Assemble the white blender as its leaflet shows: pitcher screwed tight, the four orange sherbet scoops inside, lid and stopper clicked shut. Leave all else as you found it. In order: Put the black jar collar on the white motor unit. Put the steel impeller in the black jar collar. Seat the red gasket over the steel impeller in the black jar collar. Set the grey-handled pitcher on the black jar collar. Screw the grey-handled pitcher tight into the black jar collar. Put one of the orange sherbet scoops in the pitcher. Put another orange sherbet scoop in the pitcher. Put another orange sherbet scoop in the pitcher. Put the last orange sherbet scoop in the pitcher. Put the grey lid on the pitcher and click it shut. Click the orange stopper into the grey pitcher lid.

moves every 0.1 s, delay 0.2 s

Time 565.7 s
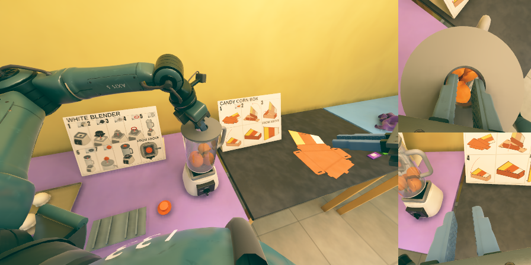C540 R587556311455559567583500556021e632538203 L503568340534590527563499423018e410527316 E515540

hold
hold
hold
hold
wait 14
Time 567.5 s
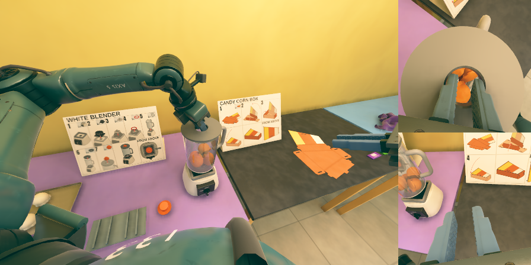C540 R587556311455559567583500556021e632538203 L503568340534590527563499423018e410527316 E515540

hold
hold
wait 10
L500501500
L499503501
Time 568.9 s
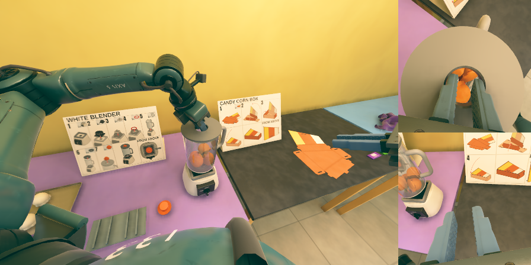C540 R587556311455559567583500556021e632538203 L503568340534590527563499423018e410527316 E515540

L499505500
L500506499
L501508499
L501510499
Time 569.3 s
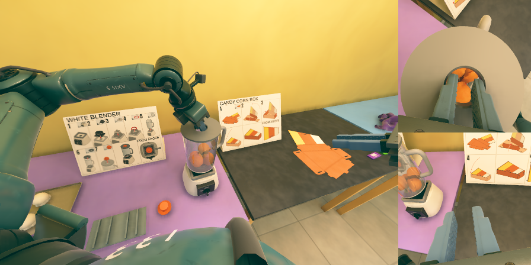C540 R587556311455559567583500556021e632538203 L502568340535590528563500423018e409527316 E515540

L501512499
L501514499
L501517499
L502519499
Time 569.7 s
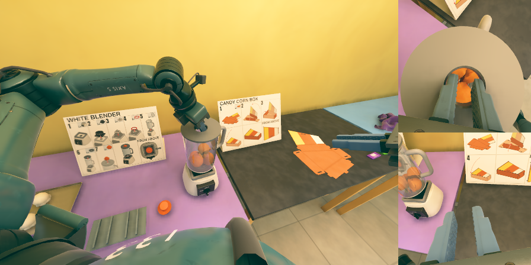C540 R587556311455559567583500556021e632538204 L502569341534589529563501423018e409527317 E515540

L502521499
L500501501499500500500
L500501500498500499500
hold
hold
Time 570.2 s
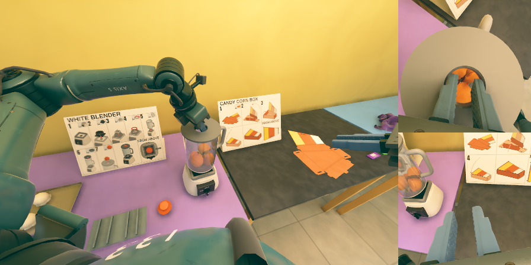C540 R587556311455559567583500556021e632538203 L502569341533590529564502423018e409527316 E515540

hold
hold
L501500498498500498500
L501498498
